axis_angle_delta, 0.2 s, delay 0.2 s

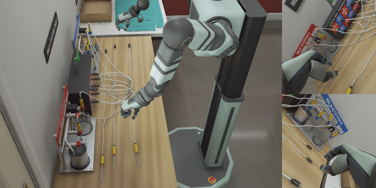R 437 -434 132, 15 -10 -98, 98 -8 15, 21, tips 13 22 104, 20 56 105, 6 56 105, -8 34 55. L 422 279 136, 4 5 -100, -98 17 -3, 12, tips 12 -22 104, 12 -57 105, 5 -37 62, -8 -34 55. Base. Camera 437 1113 1039, -6 -73 -68, -100 7 1

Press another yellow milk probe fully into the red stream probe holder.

right position: -3.1 0.2 -3.9; rotation: -0.82 0.45 0.36 15.3; gripper: 2.2; thumb: 0.0 0.0 0.0; index: 0.0 0.0 0.0; middle: 0.0 0.1 0.0; ring: 0.0 0.0 0.0
left position: -2.1 5.4 -3.9; rotation: -0.15 0.16 0.98 13.2; gripper: 1.2; thumb: 0.0 0.1 0.1; index: 0.0 0.0 0.0; middle: 0.0 0.0 0.0; ring: 0.0 0.0 0.0
base: 0.0 0.0 0.0
